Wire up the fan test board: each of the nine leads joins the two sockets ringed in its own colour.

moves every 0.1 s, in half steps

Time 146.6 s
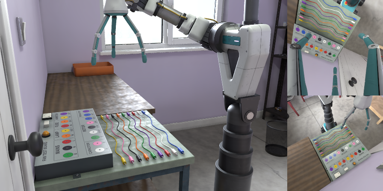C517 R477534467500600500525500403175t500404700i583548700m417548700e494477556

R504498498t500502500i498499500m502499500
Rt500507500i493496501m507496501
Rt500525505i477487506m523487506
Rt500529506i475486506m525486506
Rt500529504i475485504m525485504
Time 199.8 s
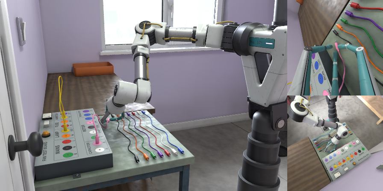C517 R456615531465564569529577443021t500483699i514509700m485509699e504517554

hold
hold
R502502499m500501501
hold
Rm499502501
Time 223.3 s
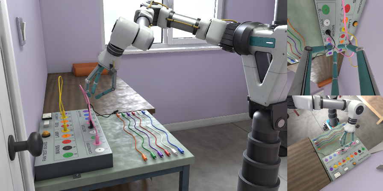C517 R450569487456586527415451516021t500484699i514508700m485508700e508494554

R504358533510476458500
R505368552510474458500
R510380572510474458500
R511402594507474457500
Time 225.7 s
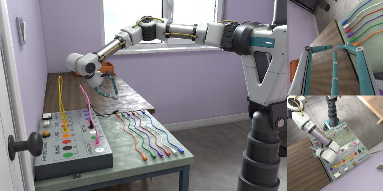C517 R461599562547567557455574451021t500484699i514508700m485508700e506510558

R504598498504490485500
R504564498502494495500
R504534500
R504512498
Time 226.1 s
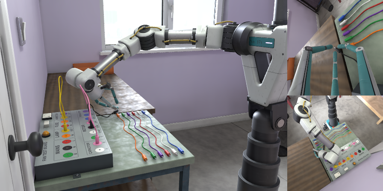C517 R461609562548564560460577450021t500484699i514508700m485508700e503520551

hold
hold
hold
R495514502
R489530505
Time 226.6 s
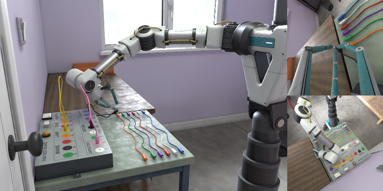C517 R461610562548564560460577450021t500484699i514508700m485508700e503521551

R489546505
R493546503
R500532500
hold
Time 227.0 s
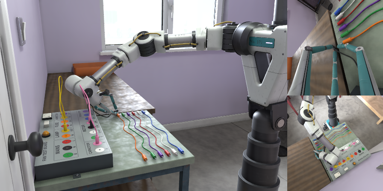C517 R459617563548564560460577450019t500484699i514506699m486506699e502527547

R504504498499498503500
Ri500503500m500503500
hold
Ri501505500m500505500
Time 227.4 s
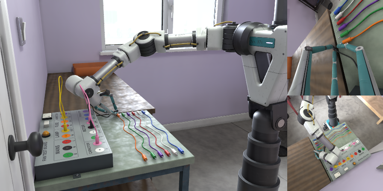C517 R459618563547564560460576450019t500484699i514505699m486505699e502527547

Ri501506501m499506501
Rt500497500i476490490m524490490
hold
Rt500497500
Ri484499494m516498494
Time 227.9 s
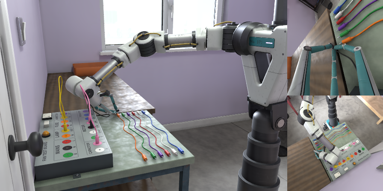C517 R459618563547565560460576450010t500481699i507499695m493499696e503527548

Rm516500495
hold
Rm516499494
hold
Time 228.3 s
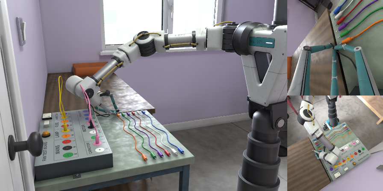C517 R459618563547565560460576450010t500480699i506500695m493500696e503527548

hold
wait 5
R505450498499506507500e504464520
R508404492496510517500e512424552
R511362484494516527500e523394577
